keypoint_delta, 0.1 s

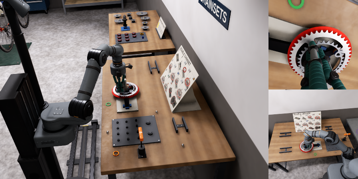R -149 1007 1468, 0 100 0, -92 0 38, 16. Base. Camera 1070, -3 57 82, 100 5 0

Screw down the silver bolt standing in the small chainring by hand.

R500500500509500495490500506
